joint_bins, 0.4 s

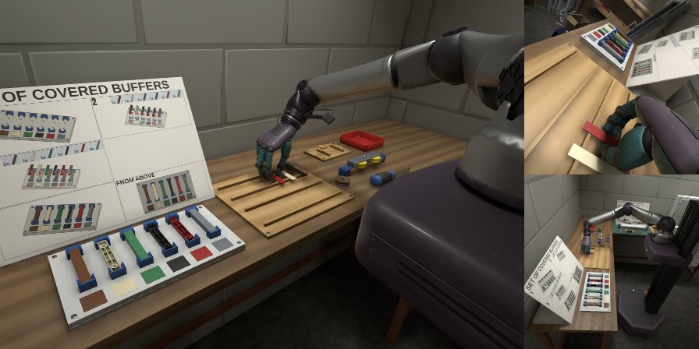R joints 46 90 65 63 -36 68 -98, 591 -47 19, -1 4 -100, -12 99 4, 19, tips 15 30 124, 23 64 126, 6 64 125, -10 40 66, -21 39 60. Torso joints 747. Base. Camera -33 405 398, 74 -50 -45, -53 -85 6

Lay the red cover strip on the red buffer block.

128 128 128 128 128 128 128 26 128 131 128 127 123 127 128 124 128 128 128 128 128 128 128 128 128 128 128
